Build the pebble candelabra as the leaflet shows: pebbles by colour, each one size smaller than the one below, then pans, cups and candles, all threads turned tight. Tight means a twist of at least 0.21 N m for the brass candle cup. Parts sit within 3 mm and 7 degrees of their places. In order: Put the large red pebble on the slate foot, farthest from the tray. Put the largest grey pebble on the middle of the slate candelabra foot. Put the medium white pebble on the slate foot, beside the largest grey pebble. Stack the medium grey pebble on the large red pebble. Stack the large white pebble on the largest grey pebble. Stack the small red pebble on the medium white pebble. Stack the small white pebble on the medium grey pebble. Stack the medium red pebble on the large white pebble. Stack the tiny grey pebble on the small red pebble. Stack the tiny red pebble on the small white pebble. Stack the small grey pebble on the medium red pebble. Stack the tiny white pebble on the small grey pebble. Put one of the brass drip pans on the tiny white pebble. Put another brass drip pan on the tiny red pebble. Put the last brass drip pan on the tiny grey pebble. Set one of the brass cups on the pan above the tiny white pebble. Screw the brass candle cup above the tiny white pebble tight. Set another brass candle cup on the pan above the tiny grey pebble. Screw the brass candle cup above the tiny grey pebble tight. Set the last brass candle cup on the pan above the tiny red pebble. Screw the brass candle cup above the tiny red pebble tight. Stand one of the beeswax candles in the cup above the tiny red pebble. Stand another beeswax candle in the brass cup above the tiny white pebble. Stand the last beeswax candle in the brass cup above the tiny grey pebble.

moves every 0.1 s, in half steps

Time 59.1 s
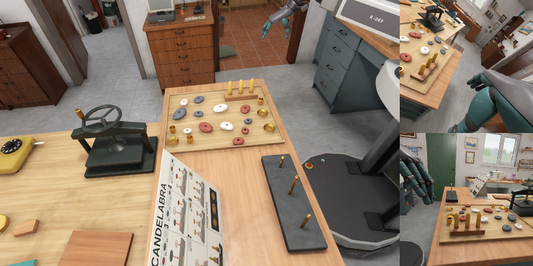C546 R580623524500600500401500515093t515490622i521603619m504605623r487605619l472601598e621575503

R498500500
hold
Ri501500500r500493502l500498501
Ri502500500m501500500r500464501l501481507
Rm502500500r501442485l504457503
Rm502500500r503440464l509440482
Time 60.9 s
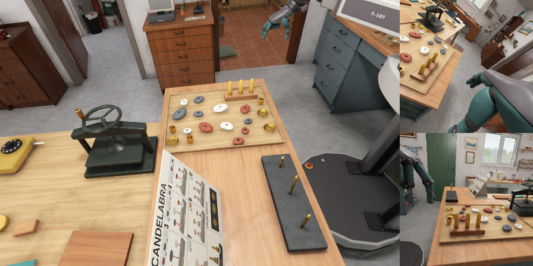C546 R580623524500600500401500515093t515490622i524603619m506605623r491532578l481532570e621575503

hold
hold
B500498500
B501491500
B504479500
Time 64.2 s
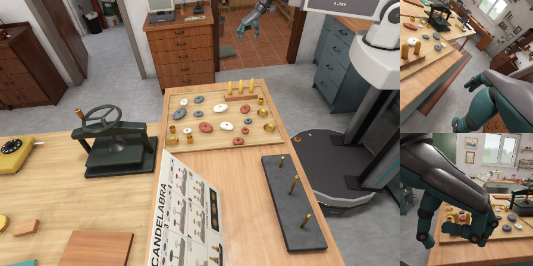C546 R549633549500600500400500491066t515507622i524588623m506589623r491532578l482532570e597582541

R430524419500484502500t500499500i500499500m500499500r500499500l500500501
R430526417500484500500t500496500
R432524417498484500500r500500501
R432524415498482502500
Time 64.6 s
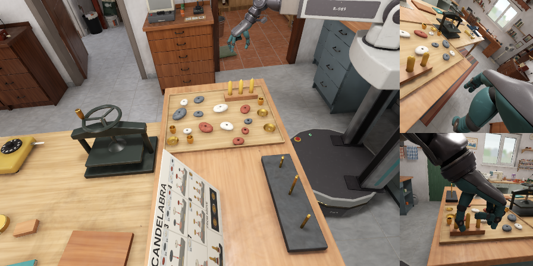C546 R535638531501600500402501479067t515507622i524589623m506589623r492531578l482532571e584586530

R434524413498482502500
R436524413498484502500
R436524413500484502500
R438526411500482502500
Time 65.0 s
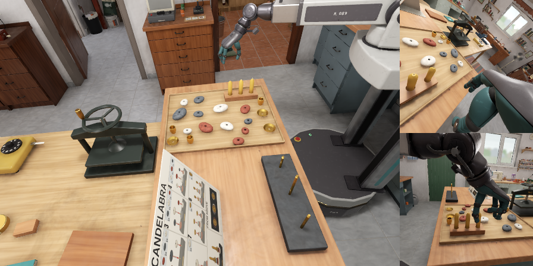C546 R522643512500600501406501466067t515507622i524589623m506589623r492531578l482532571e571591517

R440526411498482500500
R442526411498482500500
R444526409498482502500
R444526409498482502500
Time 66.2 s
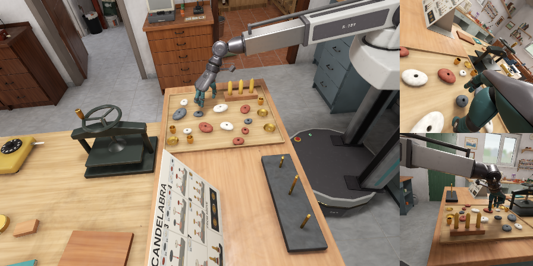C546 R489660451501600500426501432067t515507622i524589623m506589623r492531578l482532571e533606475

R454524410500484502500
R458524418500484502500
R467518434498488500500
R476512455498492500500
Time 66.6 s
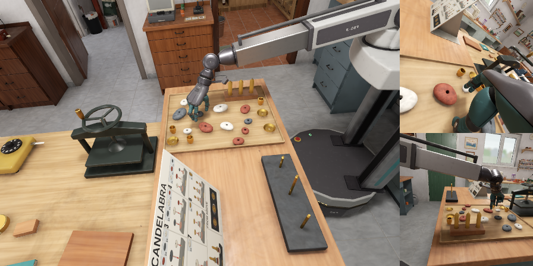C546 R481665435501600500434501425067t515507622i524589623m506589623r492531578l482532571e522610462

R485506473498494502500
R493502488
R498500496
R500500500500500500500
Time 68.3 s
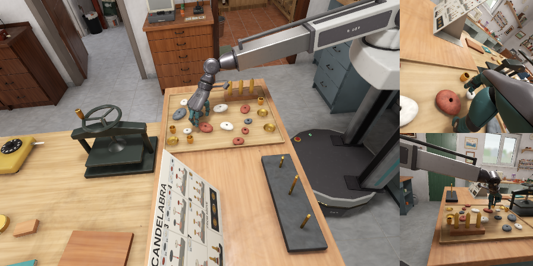C546 R483668429500600500435500424067t515507622i524589623m506589623r492531578l482532571e523613456

R519542487
R508534494
R502520498
R500510502
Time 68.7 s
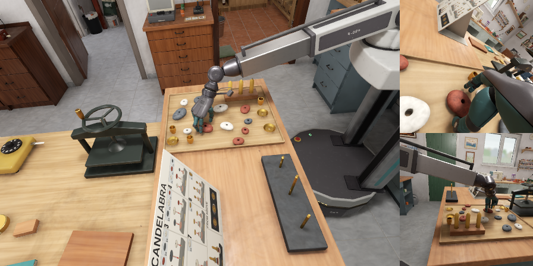C546 R486675427500600500435500424067t515507622i524589623m506589623r492531578l482532571e525619454

hold
R500500502
hold
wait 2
R498508502
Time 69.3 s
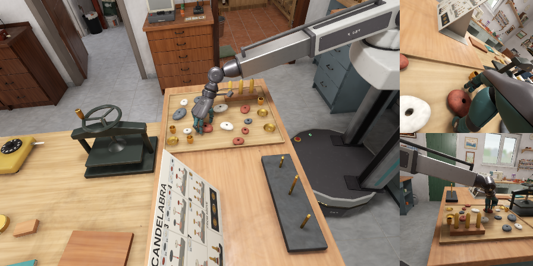C546 R486675427500600500435500424067t515507622i524589623m506589623r492531578l482532571e525619454

R498518500
R498522498
R498516498
R500514500
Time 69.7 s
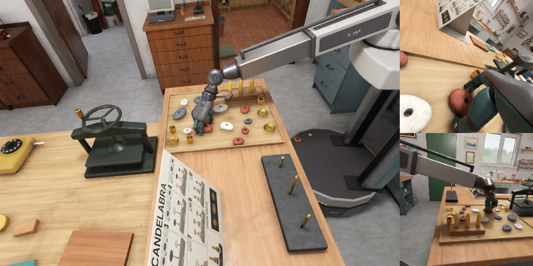C546 R486678426500600501435501424068t515506622i524589623m506589623r492531578l482532571e524622453

hold
hold
R498506502
R500500502m501500500
R500496502
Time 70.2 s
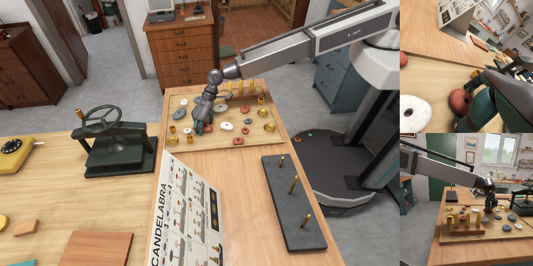C546 R486678426500600501435501424068t515506622i524589623m506589623r492531578l482532571e524621453

R500494502498502500500
R500494502
hold
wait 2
Rt500503500i500498500m500496500
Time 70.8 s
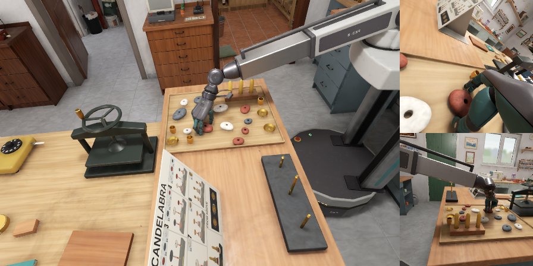C546 R486677426500600500435500424067t515507622i524589623m507589623r492531578l482532571e525621453

Rt500507500i500495500m500493500
Rt500510500i500492500m500490500
Rt500510500i500490500m500490500
Rt500501500i500490500m500495500
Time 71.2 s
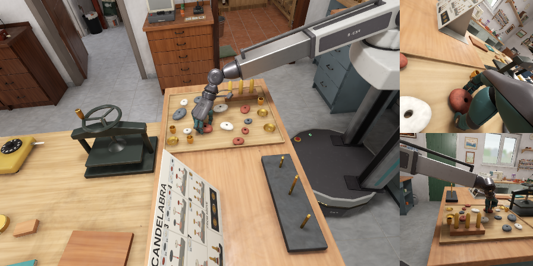C546 R486677426500600500435500424049t515515622i524580623m507579623r492531578l482532571e525621453

Rt500493500i500495500m500499500
Rt500501499i500499500m499497499l501500500
Rt501513498i499495500m499492498r500499496l501500497
Rt502524495i499490499m499488497l502499496
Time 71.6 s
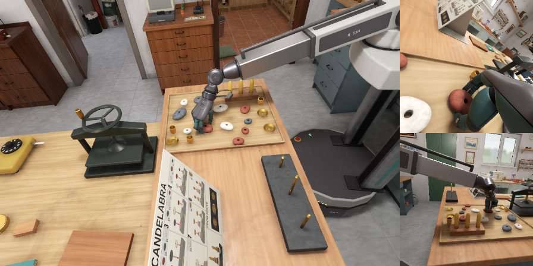C546 R486677426500600500435500424048t515514622i524577623m506576622r492531576l482532569e525621453

Rt501523495i499488498m500488497r500499496
R500486500t501525494i499484498m500484496r500499496l502499496
R500464498r500499496l502499496
R509454476500504500500r500499496l501499496
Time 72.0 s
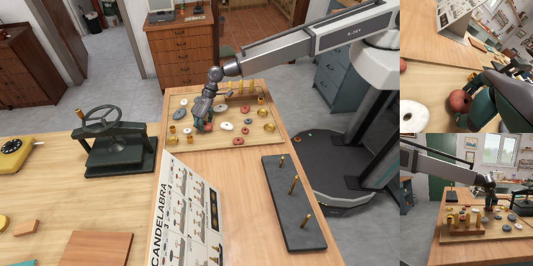C546 R486674426500600500435500424046t515514622i524576623m506575623r492530573l483531564e525618453

R523460443500510500500t502526493r500499496l501499496
R532468417500516500500
R534472407498518500500t502527493r500499496l501500498
R536476406498518500500
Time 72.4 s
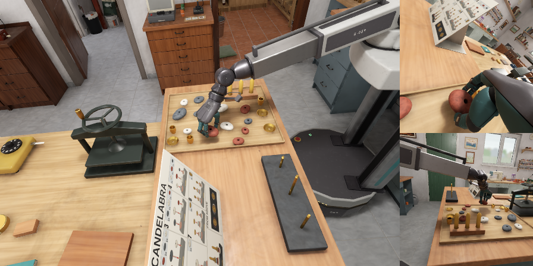C546 R493666408500600500426500433046t515514622i524576623m506575623r492528569l484530560e533612438

R536476404500518500500r500499496l500501499
R536476404500516500500
R536476404500516502500
R540476404498518502500t502525494i498486498r500500497l500501499
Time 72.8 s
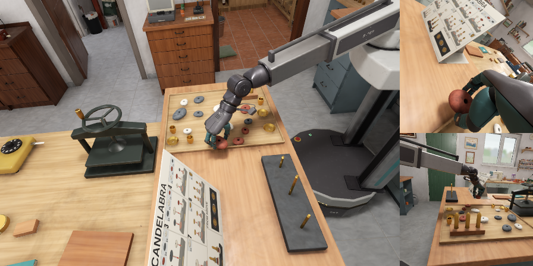C546 R501661387500600500418500443046t515514622i524576623m506575623r492528566l483530558e542608418

R542476404498518500500
R544476408500518500500
R546476410500518500500
R550476412498518500500
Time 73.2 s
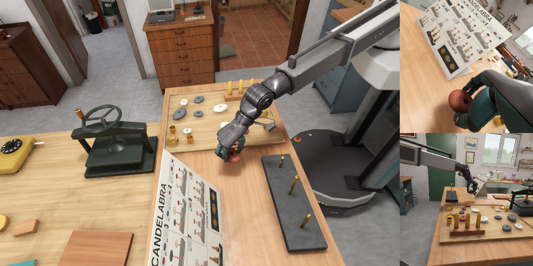C546 R511657366500600500411500454046t515514622i524576623m506575623r492528565l483531557e553603399

R552476412498518498500t502526493r499501498
R556476412500518498500
R558476415500518500500
R560476417500518500500
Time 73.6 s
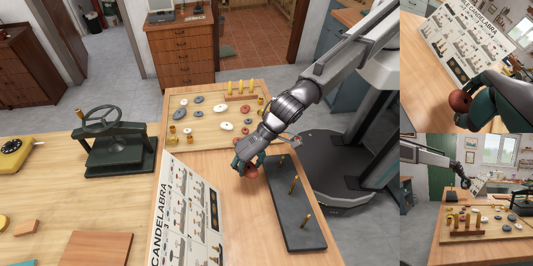C546 R521652350500600500406500465046t515514622i524576623m506575623r492528564l483531557e565599380

R562476419498518500500
R566476421498518500500
R568476423500518498500
R568476423500516498500
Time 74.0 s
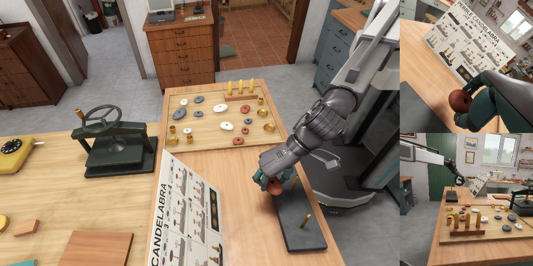C546 R537647331500600500402500480046t515514622i524576623m506575623r492528564l483531557e578595362

R566476423500516500500
R565476425500518500500
R561478431500518500500
R553482442500514498500
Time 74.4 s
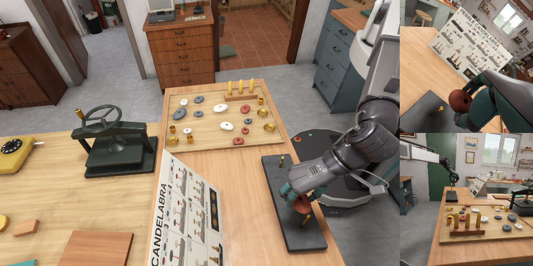C546 R551642315499600500400499493046t515514622i524576623m506575623r492528564l483531557e591591344

R540486456500510498500
R521494475
R508502490
R502504498
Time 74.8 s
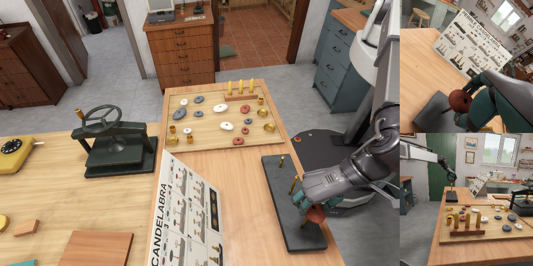C546 R555642310500600500400500496046t515514622i524576623m506575623r492528564l483531557e595590337

hold
hold
R498498504500502500500
hold
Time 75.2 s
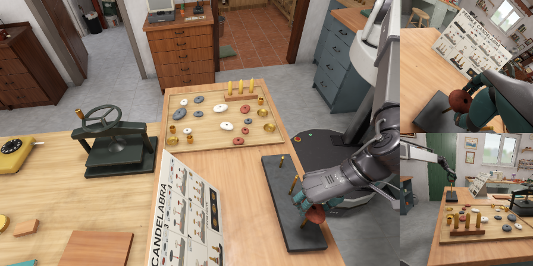C546 R556642310500600500400500497046t515514622i524576623m506575623r492528564l483531557e596591336

R498498502
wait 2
R498516502
R498530500
R498528500
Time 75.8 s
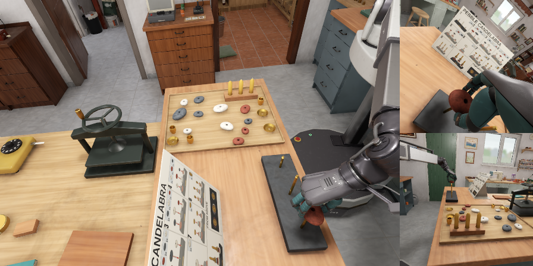C546 R555646309500600500400500497046t515514622i524576623m506575623r492528564l483531557e595594336

R498514502
R498508504
R496506504
R496504504
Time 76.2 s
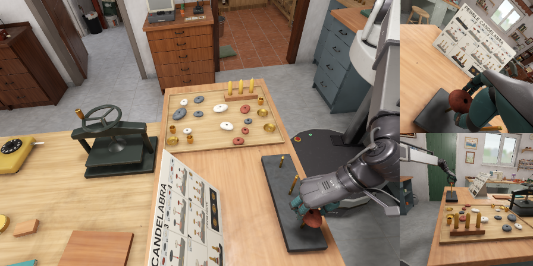C546 R555649309500600500400500497046t515514622i524576623m506575623r492528564l483531557e595596336

hold
R498500502
hold
hold
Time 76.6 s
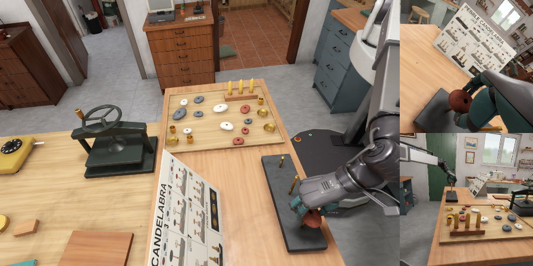C546 R555649309500600500400500497046t515514622i524576623m506575623r492528564l483531557e595596336

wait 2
R496498504
R494498504
R496498500
Rt500526493m500486496l501500500
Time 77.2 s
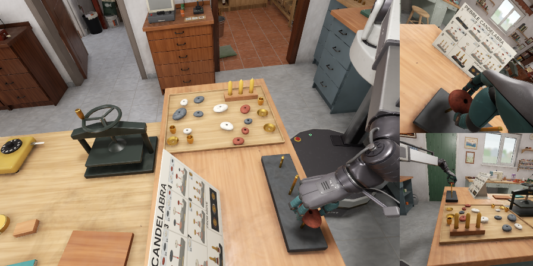C546 R555649309500600500400500497046t516514622i524575623m506575623r492528564l483531557e595596336

R500500500
R502500500
R502498504t502525494i498487498
R500498506
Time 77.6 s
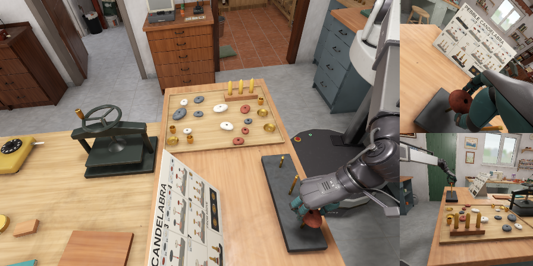C546 R555649310500600500400500497046t514514622i524576623m507575623r492528564l483531556e595596336

R498498506t502524494m499486496
R496498506
R496498504t502524494
R496498500t501525494
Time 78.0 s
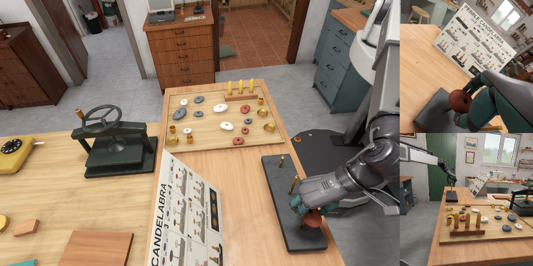C546 R555649310500600500400500497046t515514622i524576623m506575623r492528564l483531556e595596336

hold
R498500502
hold
hold
hold
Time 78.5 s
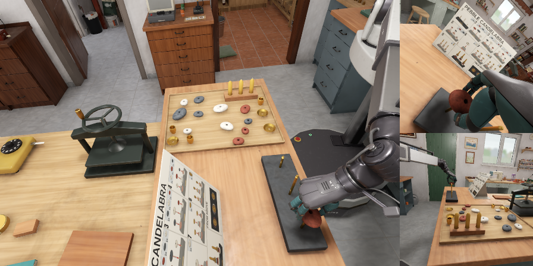C546 R555649310500600500400500497046t515514622i523575623m506575623r492528564l483531556e595597336

R498502502
R498506502
hold
hold
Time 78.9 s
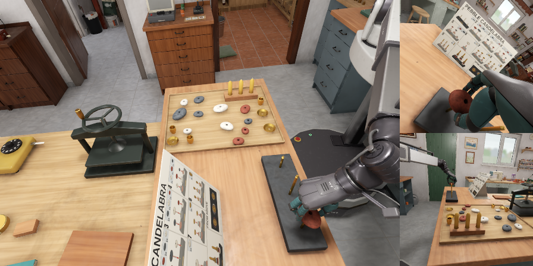C546 R555650309500600500400500497046t515514622i523575623m506575623r492528564l483531556e595597336

hold
R498502502
hold
R498502502
hold
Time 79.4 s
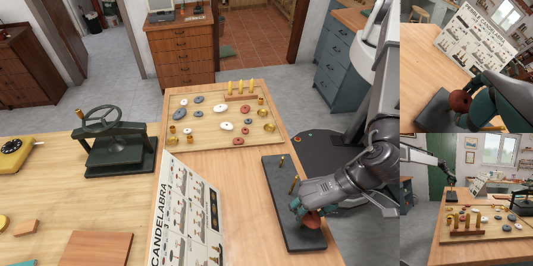C546 R555651309500600500400500497046t515514622i523575623m506575623r492528564l483531556e595598336

hold
hold
R498518504
R498538502
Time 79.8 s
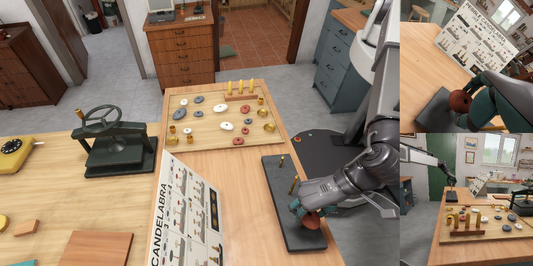C546 R555653310500600500400500497046t515514622i523575623m506575623r492528564l483531556e595599336

R498556502
R498560502t501526493m500486496
R498558502
R498548502
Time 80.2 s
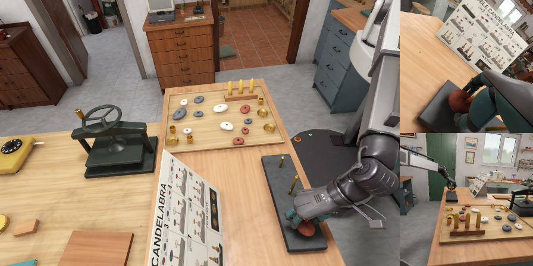C546 R555666309500600500400500497046t515514622i523575623m506575623r492528564l483531556e595610336

R498534502
R498520502
R498510502
hold
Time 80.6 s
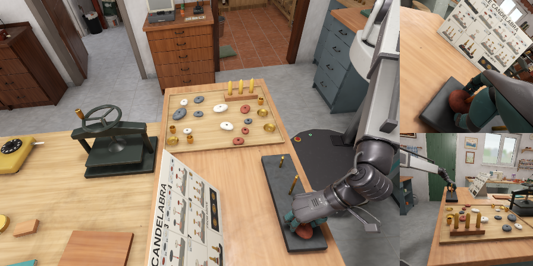C546 R555670309500600500400500497046t515514622i523575623m506575623r492528564l483531556e595615336

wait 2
Rt500513498i500493499m500493498r500500499
R498496502t501500500i500501500m500499500r500499500l499500500
Rt500499500m500501500r499500500l499500500
R498490502r500501500l501500500
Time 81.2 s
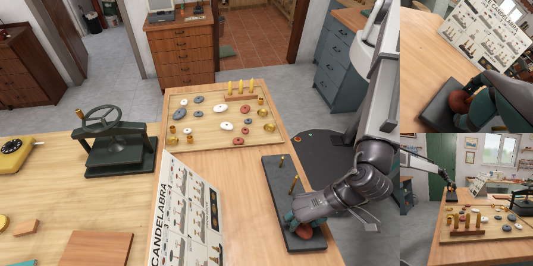C546 R555670309500600500400500497049t515512623i524577623m506576623r492528564l482531556e595615336

R500472502t500500499i500501500m500501500r500501500l501500500
R500448502t500500499m500501500
R500424502t500496500i500506500m500506500r500500503l500500504
R498404504t500494500i500509500m500509500r500499505
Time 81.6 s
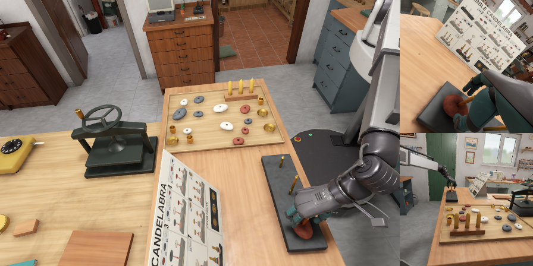C546 R555660309500600500400500497052t515511622i524579623m506578623r492529565l482531557e595606336

R491396512t500493500i500511500m500511500r500501509l500500506
R481402523498502500500t500494500i500509500m500509500l500501509
R460438546496508500500t500497500r499503507l500501507
R441476571494512500500r499502505l500501506
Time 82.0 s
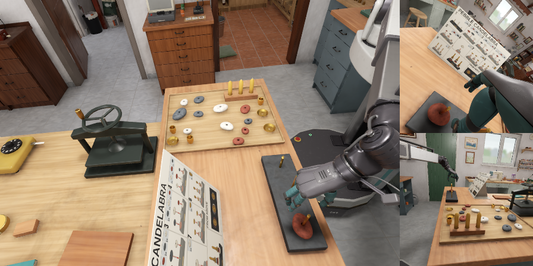C546 R551641314500600499400500499072t515503622i524590623m506590623r492530575l482532566e592590341

R430500583494512500500t500501500l500500504
R430512587494512500500l500501502
R430516587494514500500l500501502
R430516587494514502500
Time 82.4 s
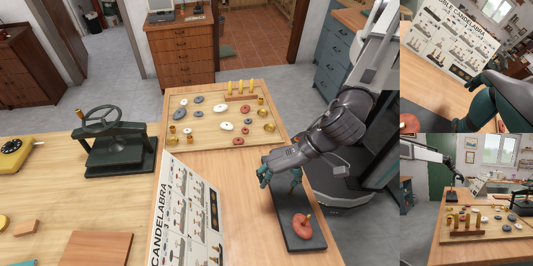C546 R537643332500600494400501509071t515504622i524591623m506590623r491531578l482532569e580591356

R430514585496514502500
R430516585496514502500l500500501
R430516585494514502500
R432516587494514502500
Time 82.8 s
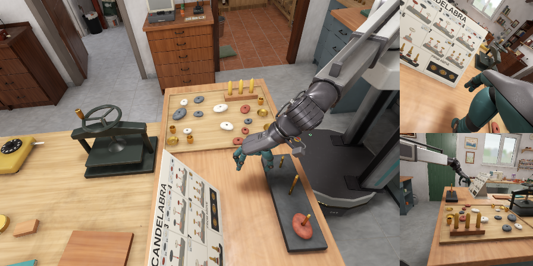C546 R522646349498599490402500519071t515504622i524591623m506590623r491531578l482532570e569595371

R434514589494512502500
R436516589496512502500
R436516589496514502500
R438516591494514502500
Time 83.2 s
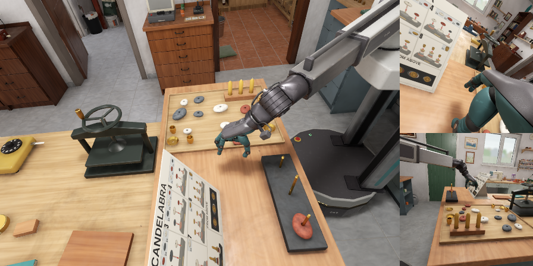C546 R510649365497599487404500526071t515504622i524591623m506590623r491531578l482532570e557598386

R440516593494514504500
R442516593496514504500
R444516594496514502500
R446516596494514502500
